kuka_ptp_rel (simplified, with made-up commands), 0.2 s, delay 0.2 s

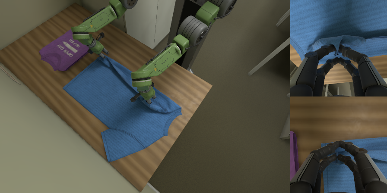R joints 8 21 30 33 129 130 31, 504 -272 796, -35 -2 -94, -6 100 0, 0, tips 18 -3 147, 18 6 148, -18 4 145, -18 -12 145. L joints -5 17 41 29 41 -121 125, 550 163 819, -19 3 -98, -19 -98 0, 0, tips 18 4 147, 18 -12 146, -18 -4 148, -18 5 147. Torso joints 751. Base. Camera 823 369 1576, -32 -27 -91, -67 75 1

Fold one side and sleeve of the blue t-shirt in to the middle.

R: PTP_REL {A1 -0.01, A2 0.26, A3 -0.25, A4 -0.13, A5 0.09, A6 -0.15, A7 0.11}
L: PTP_REL {A1 0.00, A2 0.24, A3 -0.23, A4 -0.12, A5 -0.07, A6 0.12, A7 -0.07}
L: SET_thumb({thumb_x 0.1, thumb_y 7.8, thumb_z 6.9})
L: SET_index({index_x 0.0, index_y -10.0, index_z 9.9})
L: SET_middle({middle_x 0.0, middle_y -9.0, middle_z 11.9})
L: SET_ring({ring_x 0.0, ring_y 9.7, ring_z 11.9})
